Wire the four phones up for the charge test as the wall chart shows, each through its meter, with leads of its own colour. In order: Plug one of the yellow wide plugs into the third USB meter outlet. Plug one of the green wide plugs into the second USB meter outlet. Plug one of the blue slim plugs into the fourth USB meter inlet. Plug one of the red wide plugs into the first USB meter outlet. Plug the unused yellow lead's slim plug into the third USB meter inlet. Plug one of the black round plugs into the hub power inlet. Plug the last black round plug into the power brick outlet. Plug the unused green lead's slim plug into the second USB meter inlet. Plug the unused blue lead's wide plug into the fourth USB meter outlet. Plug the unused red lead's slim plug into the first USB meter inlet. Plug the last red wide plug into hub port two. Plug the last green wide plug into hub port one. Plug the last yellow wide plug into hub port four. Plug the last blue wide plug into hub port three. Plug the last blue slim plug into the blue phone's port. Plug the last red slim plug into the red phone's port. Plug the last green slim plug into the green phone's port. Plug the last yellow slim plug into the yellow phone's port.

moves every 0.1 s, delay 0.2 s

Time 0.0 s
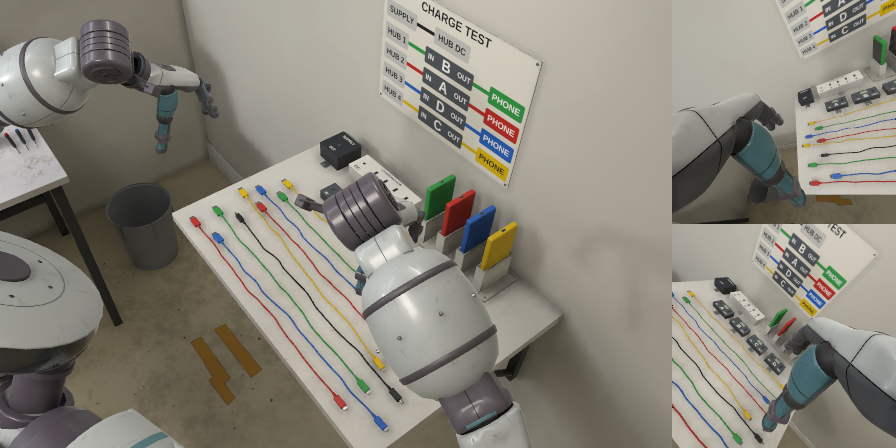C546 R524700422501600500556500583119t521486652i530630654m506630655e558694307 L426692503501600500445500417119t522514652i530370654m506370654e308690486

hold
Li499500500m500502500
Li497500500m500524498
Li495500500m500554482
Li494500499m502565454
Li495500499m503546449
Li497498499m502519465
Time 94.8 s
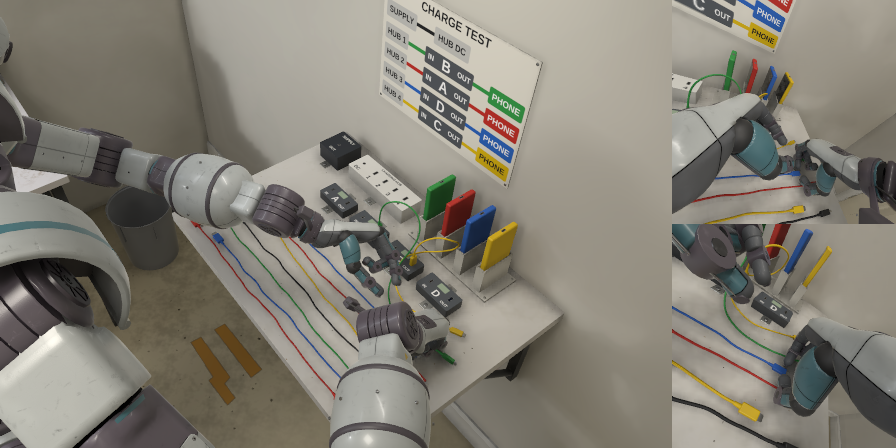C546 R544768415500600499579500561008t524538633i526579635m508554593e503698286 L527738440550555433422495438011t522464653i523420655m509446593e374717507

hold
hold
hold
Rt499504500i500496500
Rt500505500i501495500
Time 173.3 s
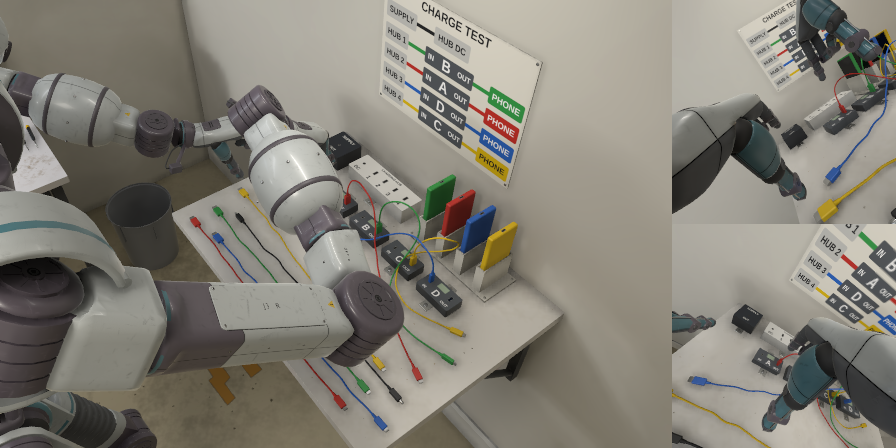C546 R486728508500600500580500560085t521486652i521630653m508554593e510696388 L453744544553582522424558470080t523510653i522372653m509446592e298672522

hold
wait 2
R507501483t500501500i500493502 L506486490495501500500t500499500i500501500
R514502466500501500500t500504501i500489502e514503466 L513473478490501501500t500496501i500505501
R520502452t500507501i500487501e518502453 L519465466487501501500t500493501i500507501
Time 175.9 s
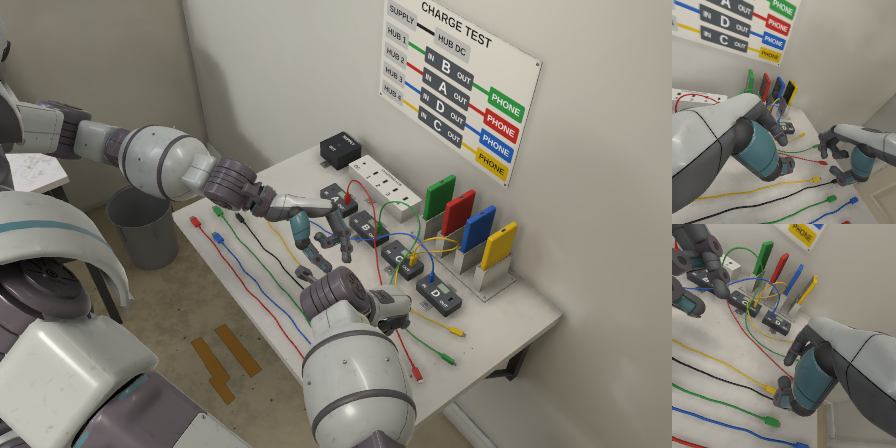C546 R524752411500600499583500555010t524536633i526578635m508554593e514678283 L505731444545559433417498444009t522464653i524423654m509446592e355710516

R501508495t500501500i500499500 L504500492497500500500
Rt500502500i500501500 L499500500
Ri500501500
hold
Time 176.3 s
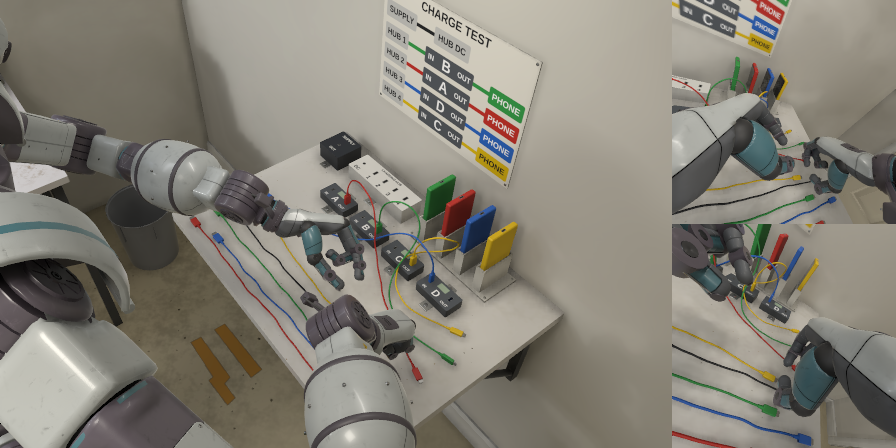C546 R526757407500600500584500555008t524537633i526577635m509554593e512677280 L508731438544555429417495444011t521464653i523420655m509446593e359713513

hold
hold
R497506506t500503500i500497500
R493512512t500501500i500499500
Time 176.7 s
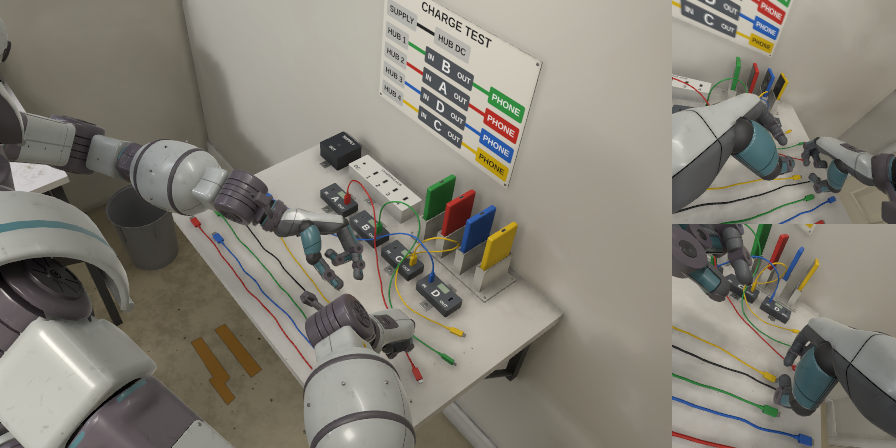C546 R526757407500600500584500555007t524538633i526578635m509554593e512677280 L508731438544555429417495444011t521464653i523420655m509446593e359713513

R491518515500501500500t500504499i500496499m500500497
R493519514t500502500i500499500m499500500
R495518509t500501499i500498499
R497515505t500499501i500501501
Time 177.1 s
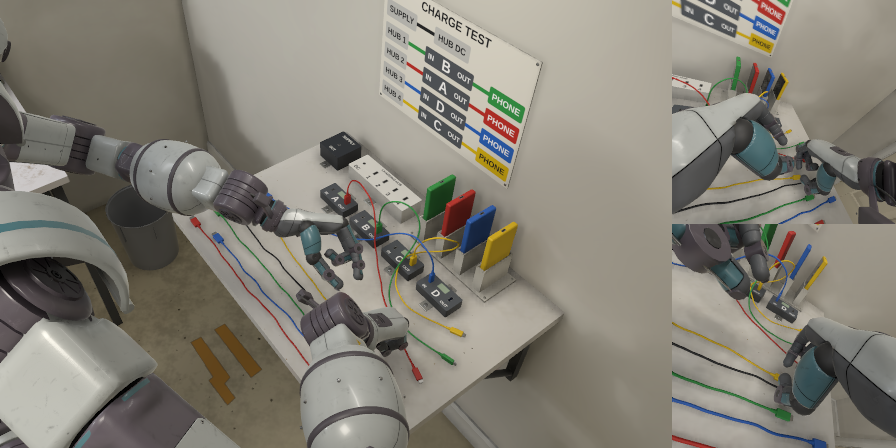C546 R523762412500600499584500554003t524541633i527575635m509554591e512682284 L508731438544555429417495444011t521464653i523420655m509446593e359713513

R499511501t500500501
R500509500
hold
hold
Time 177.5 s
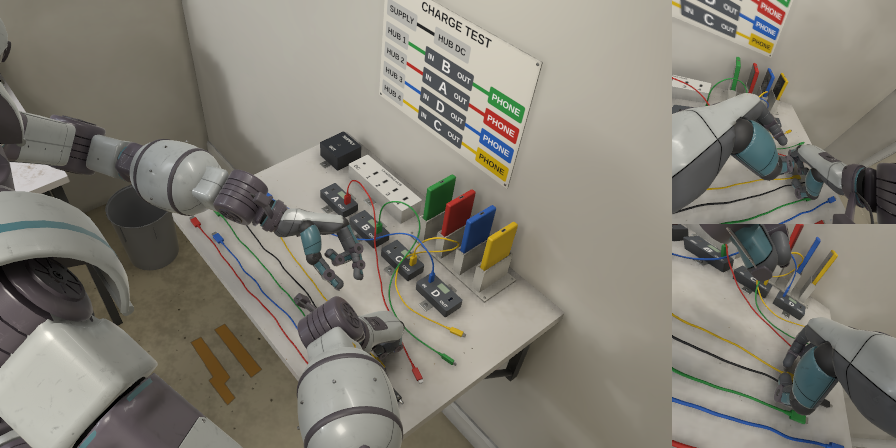C546 R522768414500600499584500554003t524541633i527575636m508554593e511687287 L508731438544555429417495444011t521464653i523420655m509446593e359713513

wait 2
Rt500502500i500498500
Rt500505500i501495500
Ri501494500
Rt500504500i501494500
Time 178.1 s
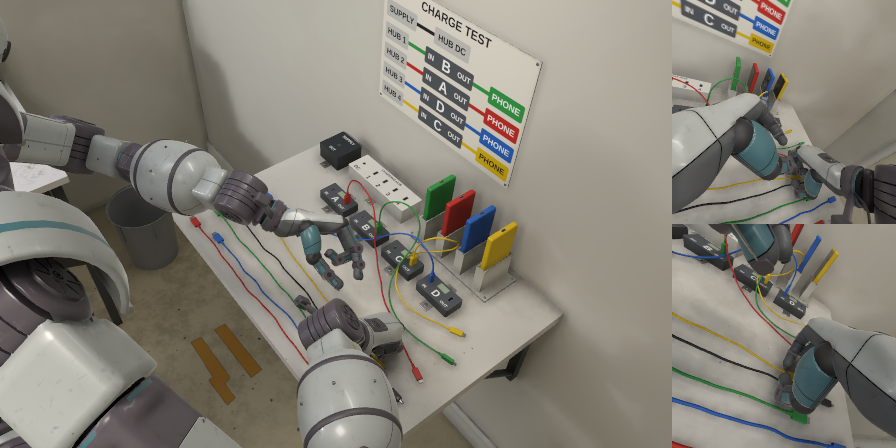C546 R522769414500600500584500554001t524542633i527575636m508554593e511688287 L508731438544555429417495444011t521464653i523420655m509446593e359713513

Rt500503500i500494500
Rt499504500i500495500
R500500501t500500499i500498499
R502496502t500503498i501495497m501500498
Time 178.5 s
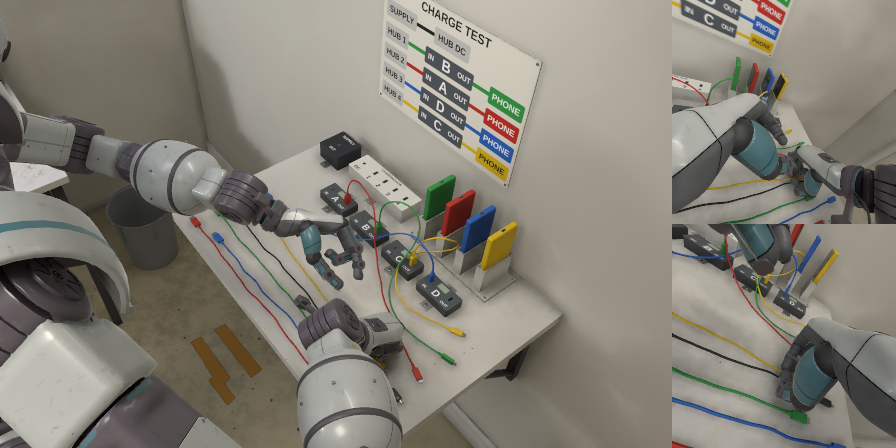C546 R522769414500600500584500554000t524547634i527567637m508554593e511688287 L508731438544555429417495444011t521464653i523420655m509446593e359713513

R503493504t501506497i501493496m501499496
R505497506t501505498i501495498
R504505506t501504498i501496498m500500496e503501507
R503506504m500500496e503501505
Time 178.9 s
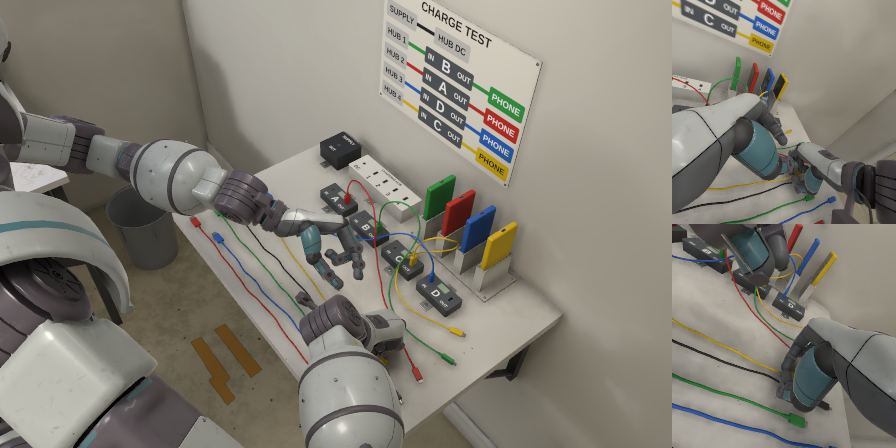C546 R523767415500600500584500554000t524546634i527567636m509553590e511687287 L508731438544555429417495444011t521464653i523420655m509446593e359713513

R502502502
Rm500501497
hold
Rt500503499i500497499m500501499
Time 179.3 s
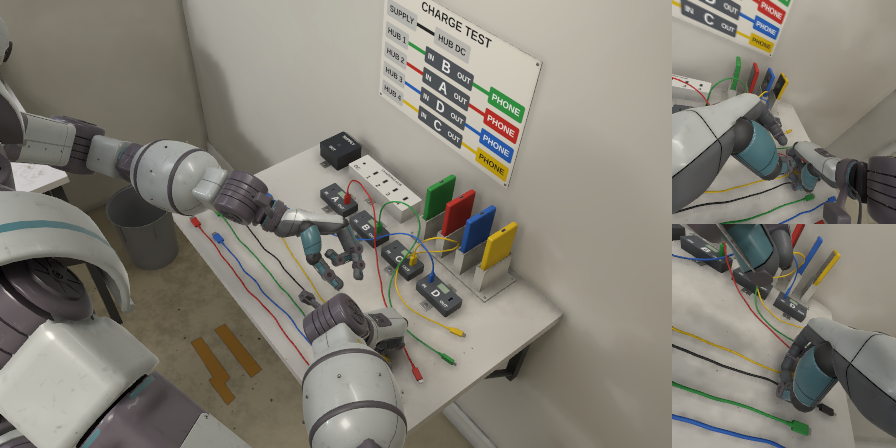C546 R524769416500600499584500554000t524546634i528567636m509553585e512688289 L508731438544555429417495444011t521464653i523420655m509446593e359713513

Rt500501500i500499500m500499501
Rt500499500i500501500
hold
Rt500498500i500502500
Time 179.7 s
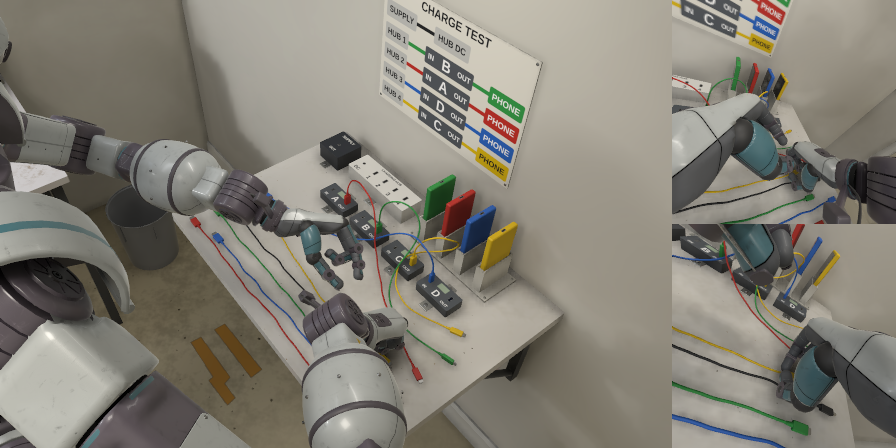C546 R524769416500600500584500554000t524546634i528567637m509554585e512688289 L508731438544555429417495444011t521464653i523420655m509446593e359713513

Rt500496500i499506500m500500504
Rt500493499i499508499m500501506
Rt501492499i499509499m500501506
Rt500495500
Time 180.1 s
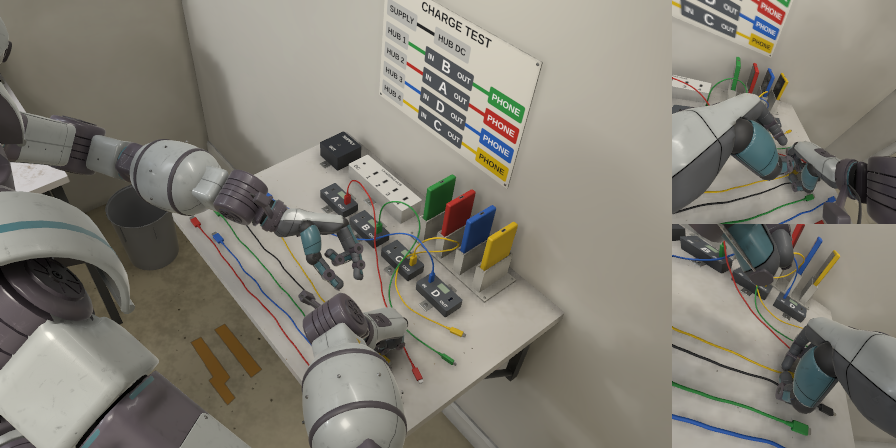C546 R524769416500600500584500554000t524543634i527571636m509553587e512688289 L508731438544555429417495444011t521464653i523420655m509446593e359713513

Rt500499500
Rm500500501
hold
R500499500
R500495500
R501490499
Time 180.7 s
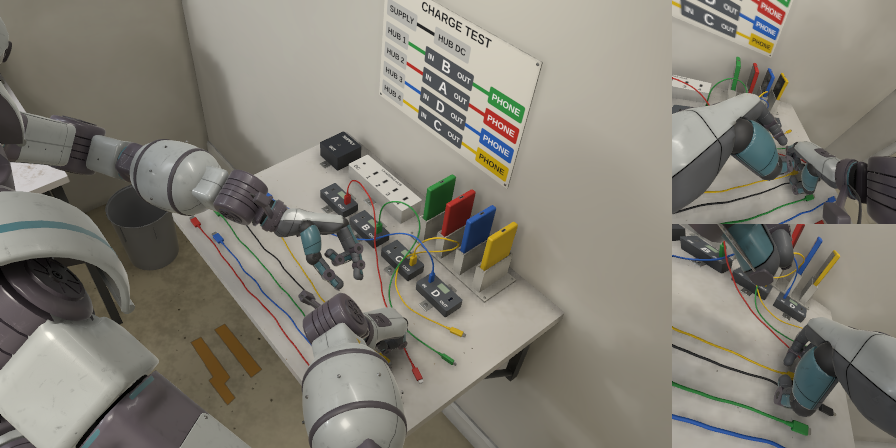C546 R524769416500600500584500554008t524538633i526578635m509554592e512688289 L508731438544555429417495444011t521464653i523420655m509446593e359713513

R503486494
R506484488
R508484485
R509487485
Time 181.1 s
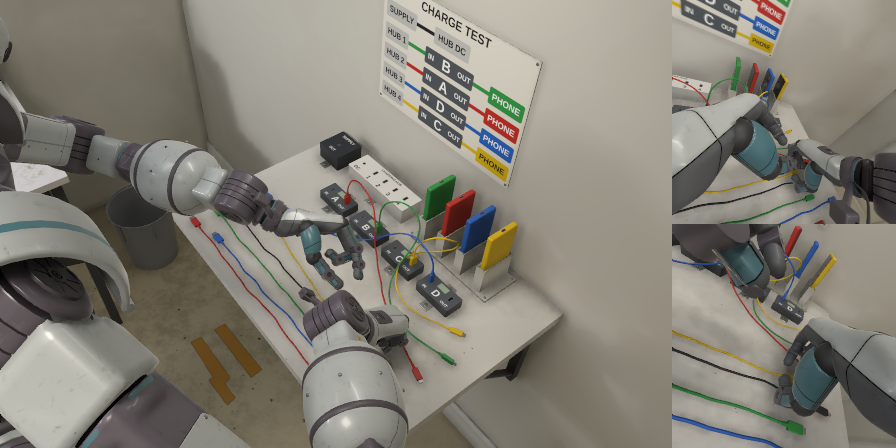C546 R525764415501600500584500554008t524538633i526578635m509554592e512685287 L508731438544555429417495444011t521464653i523420655m509446593e359713513

R506493490
hold
hold
hold
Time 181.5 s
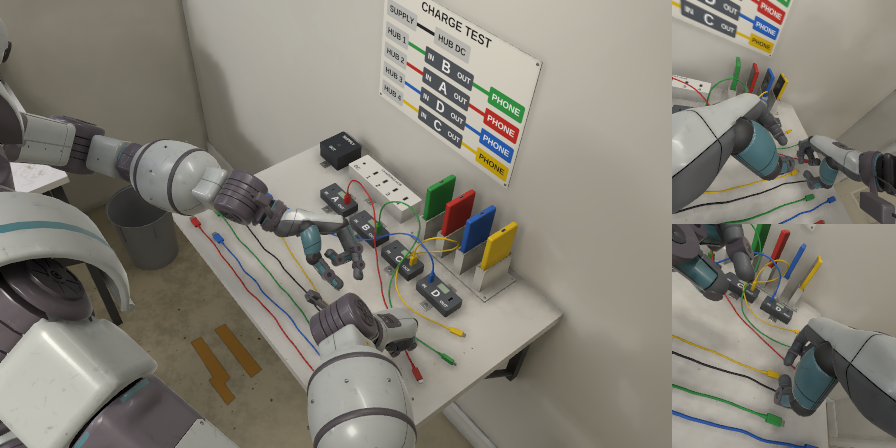C546 R528760410501600500584500554008t524538633i526578635m509554592e512680282 L508731438544555429417495444011t521464653i523420655m509446593e359713513

hold
hold
R500503501500494500500 L501507495500495500500
R501507502500488500500 L502514490500489500500
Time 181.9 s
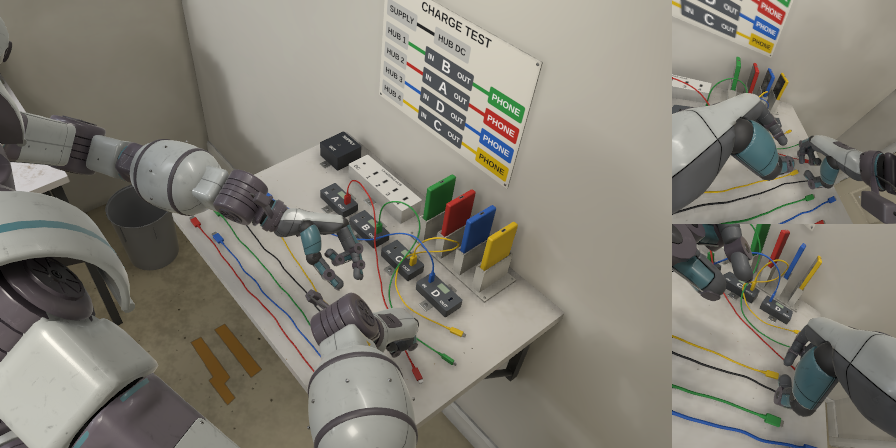C546 R528760410500600500584500554008t524538633i526578635m509554592e512680283 L508731438544555429417495444011t521464653i523420655m509446593e359713513

R502511501500485500500 L502519486500486500500
R502511501501487500500 L502516488501487500500e494534458
R502513500501492500500 L501511492501491500500e496520473
R501513501 Le499509488
